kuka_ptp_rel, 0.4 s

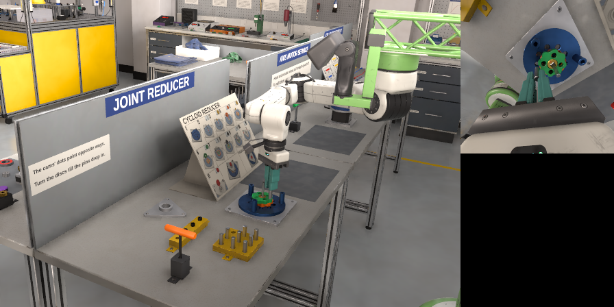R joints 44 83 -96 127 -99 89 33, 629 103 949, 0 0 -100, 77 -63 0, 10. Torso joints 432. Base. Camera 363 1418 1570, 27 -89 -36, -95 -31 4

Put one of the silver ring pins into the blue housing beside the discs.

PTP_REL {A1 0.02, A2 -0.72, A3 -1.25, A4 -0.50, A5 -1.31, A6 -0.64, A7 -0.33}
GRIP(0.4)
